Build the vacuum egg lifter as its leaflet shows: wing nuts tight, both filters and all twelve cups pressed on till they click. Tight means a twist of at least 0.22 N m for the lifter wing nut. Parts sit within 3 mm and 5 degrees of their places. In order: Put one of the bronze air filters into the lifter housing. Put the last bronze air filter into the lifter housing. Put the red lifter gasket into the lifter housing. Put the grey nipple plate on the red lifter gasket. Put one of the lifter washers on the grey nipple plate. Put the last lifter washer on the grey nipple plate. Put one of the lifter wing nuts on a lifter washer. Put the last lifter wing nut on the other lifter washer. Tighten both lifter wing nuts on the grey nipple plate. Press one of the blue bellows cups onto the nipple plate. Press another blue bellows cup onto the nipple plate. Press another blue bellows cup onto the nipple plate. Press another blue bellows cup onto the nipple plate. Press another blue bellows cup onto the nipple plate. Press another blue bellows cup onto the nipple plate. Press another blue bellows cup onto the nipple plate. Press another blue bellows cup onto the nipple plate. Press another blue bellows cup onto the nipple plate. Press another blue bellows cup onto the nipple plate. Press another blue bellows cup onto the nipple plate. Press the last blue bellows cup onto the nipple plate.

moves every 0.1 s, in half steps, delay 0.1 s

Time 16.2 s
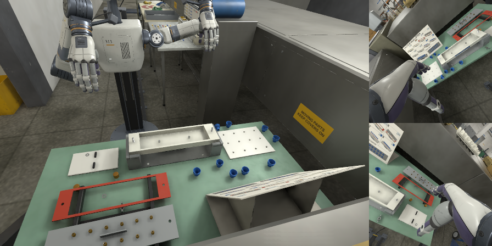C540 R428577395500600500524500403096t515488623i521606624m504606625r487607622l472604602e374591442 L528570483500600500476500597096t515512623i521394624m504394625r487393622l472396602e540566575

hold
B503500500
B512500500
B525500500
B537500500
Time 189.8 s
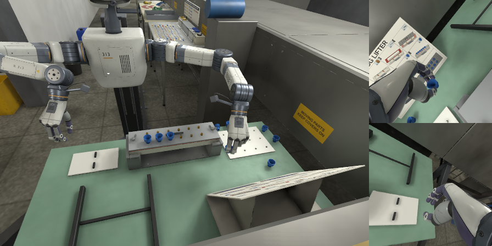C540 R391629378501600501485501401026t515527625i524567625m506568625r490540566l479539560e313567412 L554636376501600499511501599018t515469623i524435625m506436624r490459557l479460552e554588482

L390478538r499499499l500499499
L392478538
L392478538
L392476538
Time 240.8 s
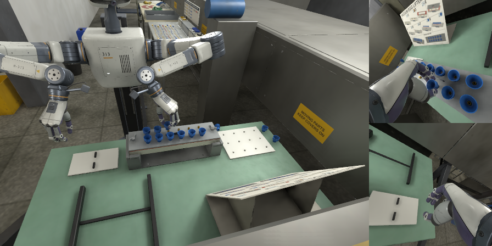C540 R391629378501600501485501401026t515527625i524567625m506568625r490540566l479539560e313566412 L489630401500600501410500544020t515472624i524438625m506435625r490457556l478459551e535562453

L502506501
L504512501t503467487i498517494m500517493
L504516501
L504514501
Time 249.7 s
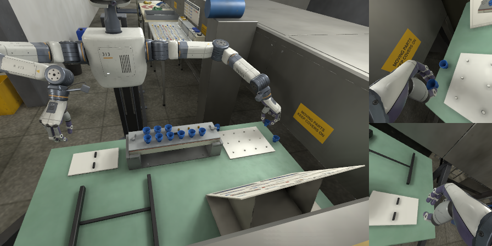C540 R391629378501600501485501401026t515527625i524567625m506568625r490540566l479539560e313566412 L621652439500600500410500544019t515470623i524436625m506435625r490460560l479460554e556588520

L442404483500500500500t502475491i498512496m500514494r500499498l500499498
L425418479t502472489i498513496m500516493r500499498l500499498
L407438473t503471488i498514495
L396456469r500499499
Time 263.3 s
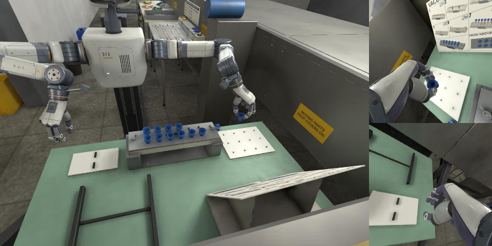C540 R391629378500600501485501401026t515527625i524567625m506568625r490540566l479539560e313567412 L571623413501600500410501544018t516469623i523436624m507435624r490458556l478458551e557581507

L375502486
L375502486
L374502487
L375502486
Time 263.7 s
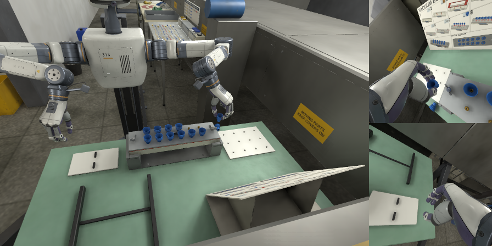C540 R391629378500600501485501401026t515527625i524567625m506568625r490540566l479539560e313567412 L543623410501600500410501544018t516469623i523436624m507435624r490458556l478458551e556577497

L377504486e478468415
L386512486e473470414
L403522488
L441534493
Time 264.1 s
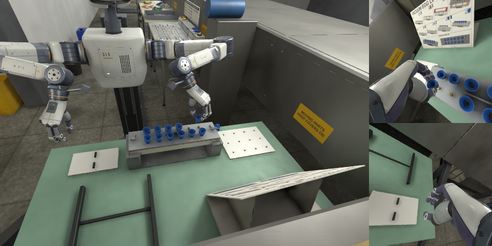C540 R391629378500600501485501401026t515527625i524567625m506568625r490540566l479539560e313567412 L520624407501600500410501544018t516469623i523436624m507435624r490458556l478458551e552572481

L477538497
L498526500
hold
hold
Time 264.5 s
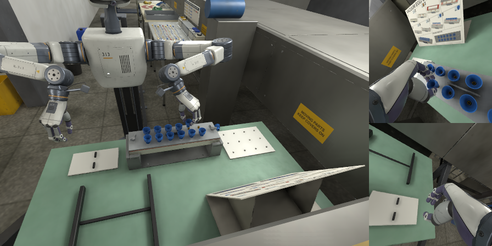C540 R391629378500600501485501401026t515527625i524567625m506568625r490540566l479539560e313567412 L512629406501600500410500544018t516469623i523436624m507435624r490458556l478458551e550573474

hold
L502506501t503469486i498516495m498517492r500499499
L507512503t504468486m498518492
L507516504
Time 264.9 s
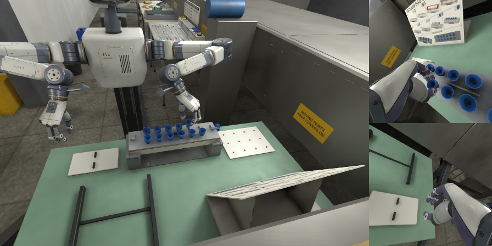C540 R391629378501600501485501401026t515527625i524567625m506568625r490540566l479539560e313567412 L512630407500600500410500544018t516469623i524436624m507435624r490458556l478458551e550573474

L507514503
L502514501
L500516500
hold
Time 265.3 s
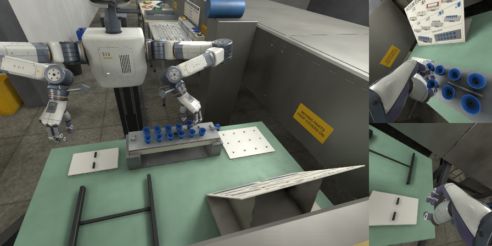C540 R391629378501600501485501401026t515527625i524567625m506568625r490540566l479539560e313567412 L513632407500600500410500544018t516469623i524436625m505436624r490457556l478458551e551574475

Lt502467485i497516494
hold
hold
hold
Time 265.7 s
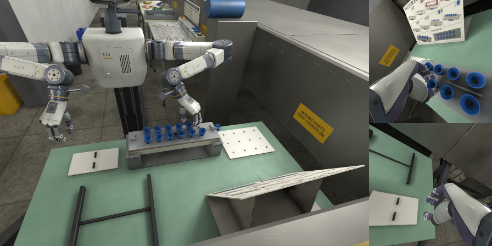C540 R391629378501600501485501401026t515527625i524567625m506568625r490540566l479539560e313567412 L513634407500600500410500544020t517470624i523435625m505435625r490457556l478458551e550575474

L502510500t501465483i498518493m501519491
L500516500t501464483i498519493
L500522502i497518493
L500526502
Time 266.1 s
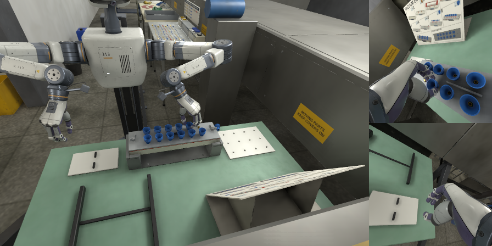C540 R391629378501600501485501401026t515527625i524567625m506568625r490540566l479539560e313567412 L513634407500600500410501544020t516471624i525436625m506434625r490457556l478458551e550575474

L500526502
L500524502t504462482m499519492
hold
hold
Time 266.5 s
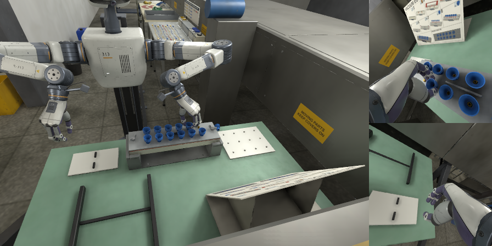C540 R391629378501600501485501401026t515527625i524567625m506568625r490540566l479539560e313567412 L513635407501600499410501544020t516471624i524436624m506434624r490457556l478458551e550576474

L500510502t501480494i499509498m500510497
L500500502t500501500i500501500m501500500e500492502
L500498502t500502500i500498500m500498500
Lt500503500i500496500m500496500
Lt499507500i500492500m500493500r500501502l500501501
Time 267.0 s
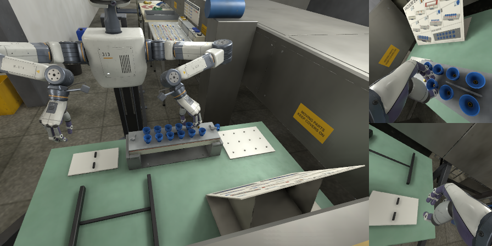C540 R392629378501600501485501401026t515527625i524567625m506568625r490540566l479539560e313567412 L513635407500600500410500544024t517473624i524435625m506433625r490457556l478458551e550575474

Lt499508500i499491500m500493500r500502506l501503503
Lt499505500i500495500m500497500r500501504l500501504
L501492498t499506500i500494500m500495500r500503504l500501503
L501480498i500496501m500496501r500501505l501501505
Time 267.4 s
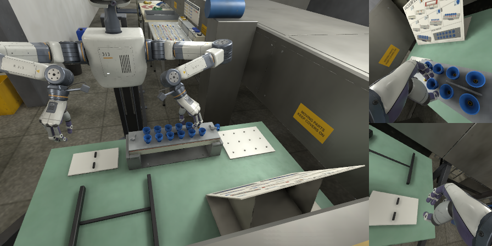C540 R391629378501600501485501401026t515527625i524567625m506568625r490540566l479539560e313567412 L513635407500600500410500544040t516480624i524426625m506425624r490459560l478460553e550575474

L505460505498498500500
L516440517494494501500r500499503l501500504
L535440535488488503500r500500502l500500502
L558462554481480505500
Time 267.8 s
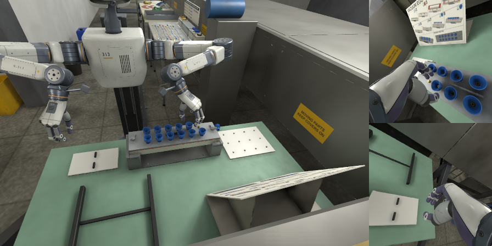C540 R391629378501600501485501401026t515527625i524567625m506568625r490540566l479539560e313567412 L513630407500600500410500543048t515484624i524421626m506422625r490460565l479461558e551573477

L572486569476474504500
L580498576474472504500
L580502576474472504500
L577504574475472506500
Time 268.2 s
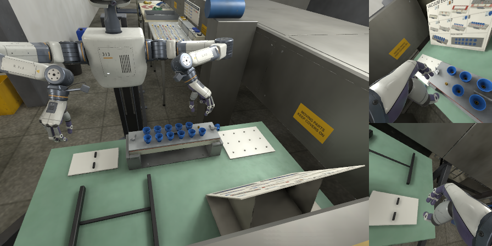C540 R391629378501600501485501401026t515527625i524567625m506568625r490540566l479539560e313567412 L527623420499599484404503528048t515485624i524421626m506422625r490460566l479461560e556578498

L575510573474472504500
L577522574472472505500
L574542571474474504500e460562635
L567562564477476506500e454552618
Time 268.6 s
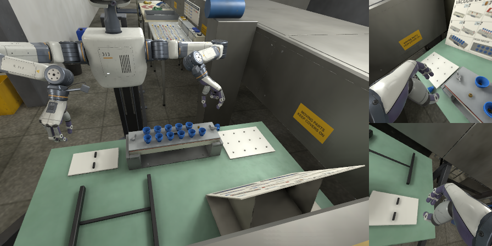C540 R391629378501600501485501401026t515527625i524567625m506568625r490540566l479539560e313567412 L542625433500594466400503508048t515485624i524421626m506422625r490460566l479461560e554589526

L551582550482480504500e459538588
L538598538488484503500e468520563
L524600523492490500500
L513598513
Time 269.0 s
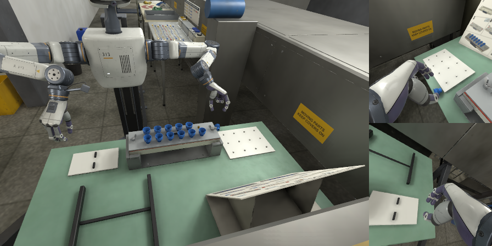C540 R391629378501600501485501401026t515527625i524567625m506568625r490540566l479539560e313567412 L553639444503589454400500494048t515485624i524421626m506422625r490460566l479461560e546597545

L506584507498498500500
L502558501e510484483
L500534500e509486488
Le506490492
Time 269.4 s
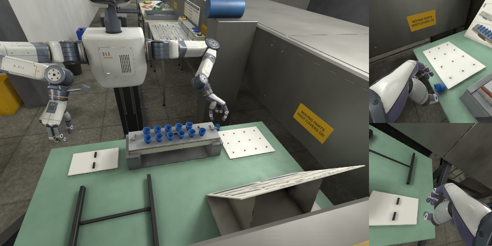C540 R391629378500600501485501401026t515527625i524567625m506568625r490540566l479539560e313567412 L555656445504588452400500492048t515485624i524421626m506422625r490460566l479461560e547595545

hold
hold
hold
L500510498
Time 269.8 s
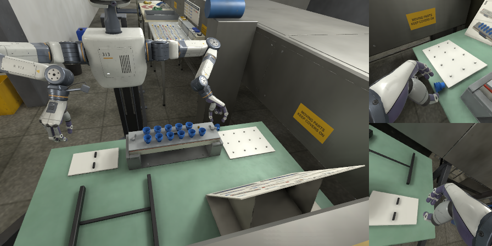C540 R391629378501600501485501401026t515527625i524567625m506568625r490540566l479539560e313567412 L555657445504588452400500492048t515485624i524421626m506422625r490460566l479461560e547594544

L499520494500498498500
L499528488
L500530484500498500500e520484456
L501530485e518482457
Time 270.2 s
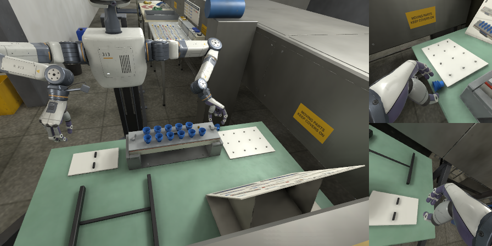C540 R391629378501600501485501401026t515527625i524567625m506568625r490540566l479539560e313567412 L555661444505588452400500491048t515485624i524421626m506422625r490460566l479461560e549593540

L501524487
L500514492
hold
hold
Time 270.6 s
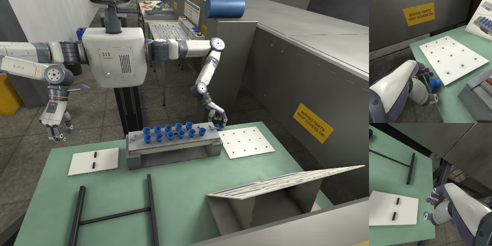C540 R391629378500600501485501401026t515527625i524567625m506568625r490540566l479539560e313567412 L555665442505588452400500490048t515485624i524421626m506422625r490460566l479461560e552591534

Lt500494500i500507500m500506500
Lt500488500i500513500m500512500
Li500513500m500512500
Lt500490500i500514499m500513499
Lt500497501i500504500m500503500
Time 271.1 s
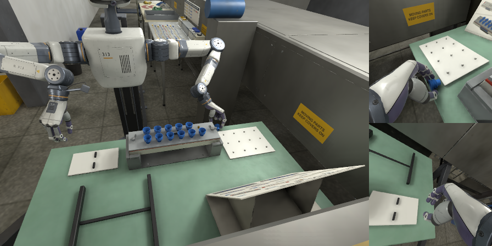C540 R391629378501600501485501401026t515527625i524567625m506568625r490540566l479539560e313567412 L555665442505588452400500490028t515475624i524433626m506432626r490460566l479461560e552591534

Lt501495499i499503499m500502499r500499499
Lt502487496i499504498m500503498r500500497l501500498
Lt502482494i499507497m500507496
Lt501484495i499508497m500507497r500500497l501500497
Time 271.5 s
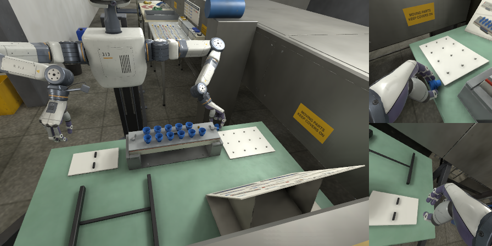C540 R391629378501600501485501401026t515527625i524567625m506568625r490540566l479539560e313567412 L555665442505588452400500490025t515475625i524435626m506434626r490460566l479461559e552591534

Lt501484496i499511497m499509497r500500497l501500497
Lr500500497
Lr500500497l500500498
Li498509498r500500497l500500498
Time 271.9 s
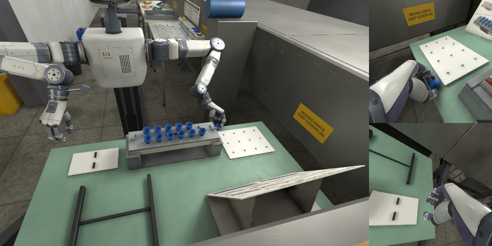C540 R391629378501600501485501401026t515527625i524567625m506568625r490540566l479539560e313567412 L555665442505588452400500490022t515473624i524437625m506435625r491460561l480461555e552591534

hold
L500492500502500500500r499499498l500499498
L501480498504500499500
L504474493511500502500
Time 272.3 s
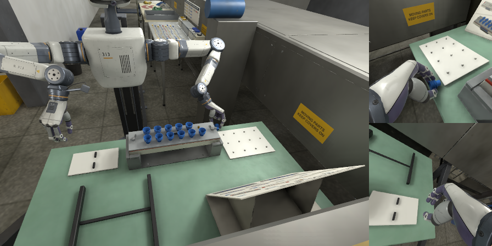C540 R391629378501600501485501401026t515527625i524567625m506568625r490540566l479539560e313567412 L555665442505588452400500490021t515473624i523437626m506436625r491460559l479461553e552591534

L509480488521498501500r500499499l500499499
L514488480531500503500
L517492475538500503500
L517492475540500505500t502484495r500499499l500499499
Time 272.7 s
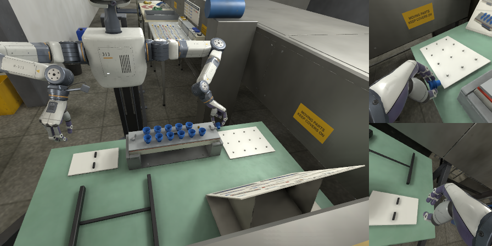C540 R391629378501600501485501401026t515527625i524567625m506568625r490540566l479539560e313567412 L556661440504593464401500490021t515473624i523437626m506436625r490459557l478459552e553590529

L515492476542500504500
L514492474542500504500
L516494474540500503500m500507498r499499499
L516494474540500503500
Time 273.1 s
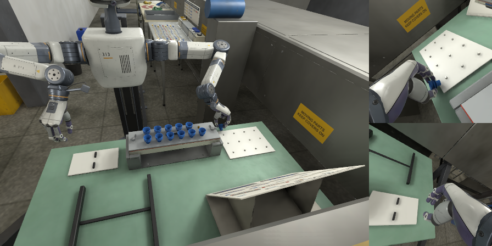C540 R391629378500600501485501401026t515527625i524567625m506568625r490540566l479539560e313567412 L559660436501600491400500490021t515472624i523437626m506436625r490458556l478458551e556589514

L517496475540500503500
L517494475542500502500e496486413
L517496475540500503500e492486415
L516496474540500505500e487488413
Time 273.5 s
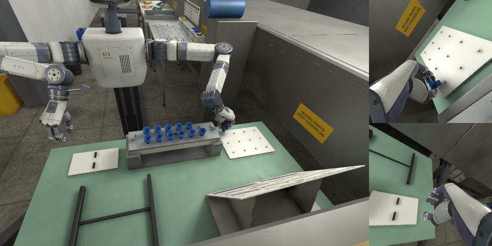C540 R391629378500600501485501401026t515527625i524567625m506568625r490540566l479539560e313567412 L562659433499599515400500490021t515472624i523437626m506435625r489457556l478458551e557586498

L515498476540500505500e482490414
L515498476542500502500e480498414
L517496475542500502500e474504418
L515498476540500503500e470502417
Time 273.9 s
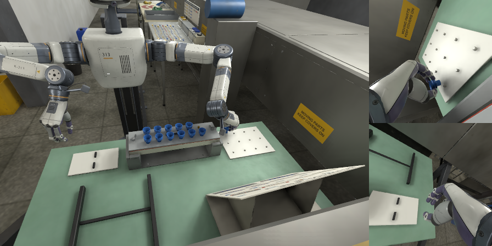C540 R391629378500600501485501401026t515527625i524567625m506568625r490540566l479539560e313567412 L565659429495591542400500490021t515472624i523437626m506435625r489457556l478458551e554585481

L517500477540500503500
L517496475540500503500
L515500478540500503500
L512506481533500502500
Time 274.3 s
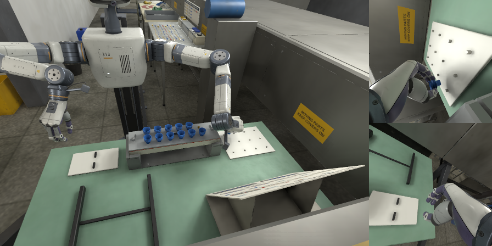C540 R391629378500600501485501401026t515527625i524567625m506568625r490540566l479539560e313567412 L569657425493573568401500490021t515472624i523437626m506435625r489457556l478458551e547586465

L509520486523500503500
L506528492513502501500
L503526497506502501500
L500518500t501492499i500505499m500504499
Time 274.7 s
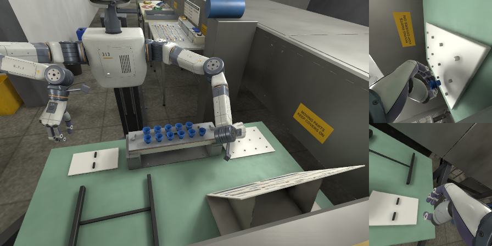C540 R391629378500600501485501401026t515527625i524567625m506568625r490540566l479539560e313567412 L571659422491561579401500489021t515472624i523437626m506435625r489457556l478458551e540592454

Lt499500500i500501500m500501500
Lt500502500i500498500m500498500
Lt500503500i499496500m500496500
Lt501509499i500486499m500488499r500501502l500501501
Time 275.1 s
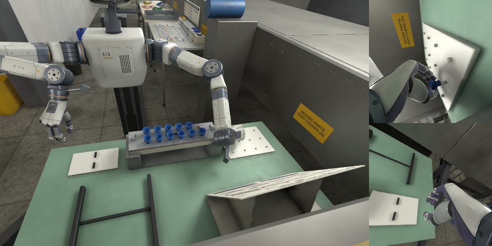C540 R391629378501600501485501401026t515527625i524567625m506568625r490540566l479539560e313567412 L571662422492559580400500490025t514475624i524436626m506434626r489457556l478458551e540593453

Lt501513500i500486499m500487499r500502506l501503503
Lt500508500i500490499m500491499r500501505l500501504
Lt500502501i500497500m500497500l501501503
Lr500500502l500499504
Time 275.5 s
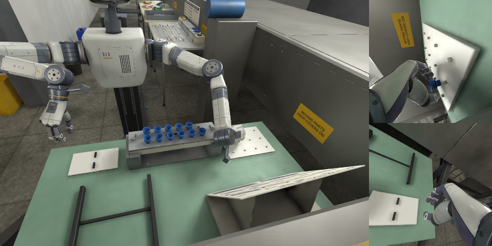C540 R391629378501600501485501401026t515527625i524567625m506568625r490540566l479539560e313567412 L571662422492559580400500490049t515486624i523421625m506421625r490459560l478461554e540593453

Lr500500502
hold
Lr500500502l500500502
Lr500500502
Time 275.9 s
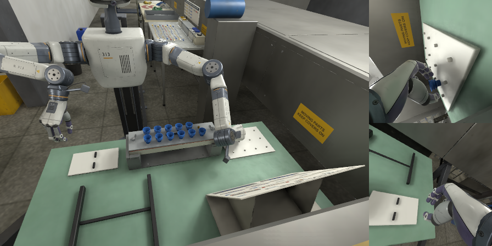C540 R391629378501600501485501401026t515527625i524567625m506568625r490540566l479539560e313567412 L571662422492559580400500490048t515485625i523421625m506421625r490459564l478460558e540593453

Lr500500502
Ll501501501
L500498500t500499500r500501502
L500484500t501492499i500504500m500503500r500501500l501501500
L500466500498500499500t500498500i500503500r500500501
L500440500489502498500t501490498i500505499m500505499r500500499
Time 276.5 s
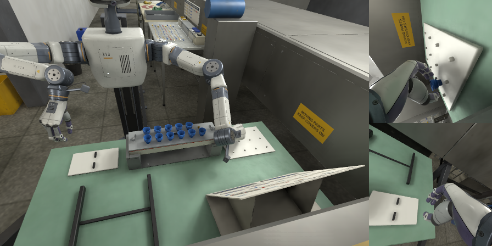C540 R391629378501600501485501401026t515527625i524567625m506568625r490540566l479539560e313567412 L571661422492559580400500490045t515482625i524422625m506422625r490460566l479461560e540593454

L499426502480504501500t499502500i500501500m500501500r500500501e532442550
L499438504469506501500i500499500e538444563
L499466506463508501500
L499486506459508501500
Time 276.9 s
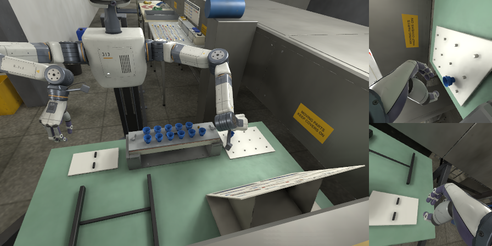C540 R391629378501600501485501401026t515527625i524567625m506568625r490540566l479539560e313567412 L571648422495571570400499494041t515481624i524425625m506425625r490460566l479461559e546583462

L499496506459508501500t500501500
L499496506459508501500
L500496508459508499500
L500496508457508500500
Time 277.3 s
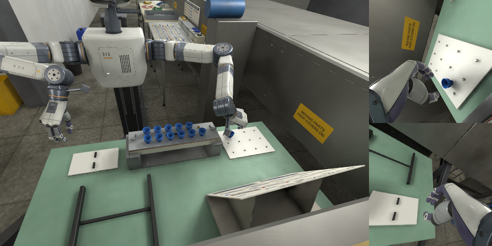C540 R391629378501600501485501401026t515527625i524567625m506568625r490540566l479539560e313567412 L571648422498586551400498499042t515482624i524424625m506425625r490460566l479461559e552581477

L500498508457508500500
L499498506459508501500
L500500508459508501500
L502500508461508501500
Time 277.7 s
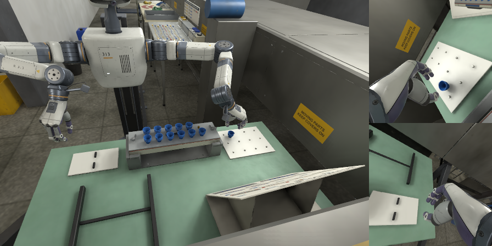C540 R391629378501600501485501401026t515527625i524567625m506568625r490540566l479539560e313567412 L571648423500597524400499505043t515482624i524424625m506425625r490460566l479461559e556582494

L502504508465508500500
L501516504475506500500
L499528502
L500524498
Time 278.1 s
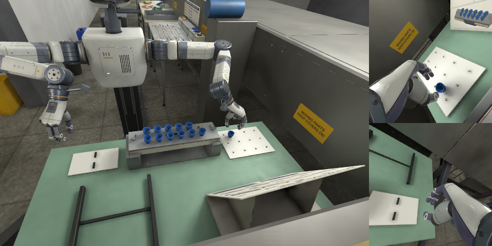C540 R391629378501600501485501401026t515527625i524567625m506568625r490540566l479539560e313567412 L571649423501600500401501511043t515482624i524424625m506425625r490460566l479461559e557585507

hold
L500502500
hold
hold
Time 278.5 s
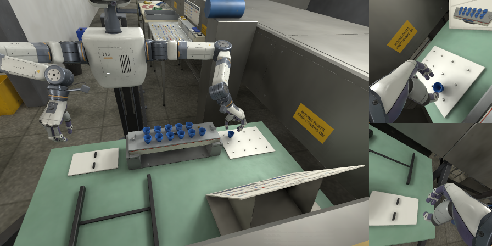C540 R391629378501600501485501401026t515527625i524567625m506568625r490540566l479539560e313567412 L571652423501600500401501511043t515482624i524424625m506425625r490460566l479461559e557586507

hold
L498510500
L498520500500500502500
L496530501
